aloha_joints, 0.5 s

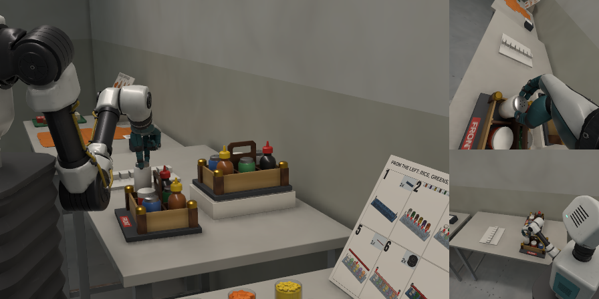R joints 17 3 112 5 -90 -5, 504 -237 1014, 4 -2 -100, 99 10 3, 33, tips 15 21 124, 23 69 125, 7 69 125, -10 41 61, -20 35 60. Torso joints 457. Base. Camera -1130 -676 1431, 97 12 -23, 12 -99 -2
[0.299, 0.051, 1.946, 0.091, -1.565, -0.080, 0.34, 0.015, 0.021, 0.124, 0.023, 0.069, 0.125, 0.007, 0.069, 0.125, -0.010, 0.041, 0.061, -0.020, 0.035, 0.060, 0.457, 0.000, 0.000, 0.000]

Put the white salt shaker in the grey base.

[0.221, 0.036, 1.862, 0.070, -1.403, -0.100, 0.19, 0.016, 0.030, 0.123, 0.023, 0.065, 0.124, 0.006, 0.065, 0.124, -0.010, 0.041, 0.060, -0.019, 0.035, 0.060, 0.457, 0.000, 0.000, 0.000]
